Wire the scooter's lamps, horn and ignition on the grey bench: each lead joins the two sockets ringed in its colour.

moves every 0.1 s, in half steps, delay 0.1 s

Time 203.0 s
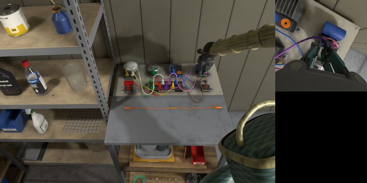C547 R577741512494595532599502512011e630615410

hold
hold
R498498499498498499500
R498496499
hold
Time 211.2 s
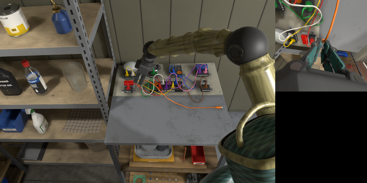C547 R482716474472596507473499404011e570605389

R550516569476528438500e443608571
R554530571477528445500e444626576
R552544565480526456500e450630570
R547556555483520465500e463628564
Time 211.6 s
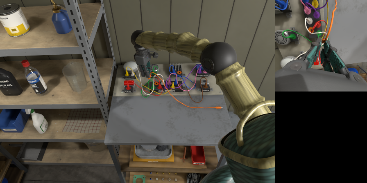C547 R493719489514599491453499412011e557625401

R539568541489512480500
R528574528
R515558514499500497500
R504536505
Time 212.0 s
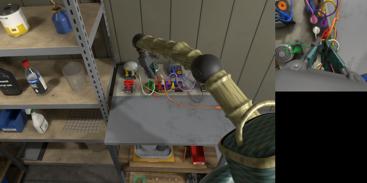C547 R500732498525595483446499416011e552646411

hold
hold
R501500498
hold
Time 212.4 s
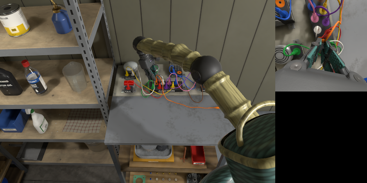C547 R500735498526595483446500416011e552648412

hold
hold
hold
R500502500
R499506502
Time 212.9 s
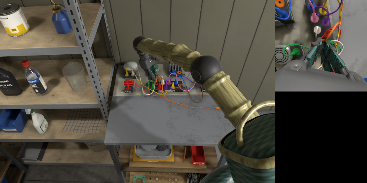C547 R500735498526595483446500416011e552648412

R501510503
R501510503
R502508504
R503504506
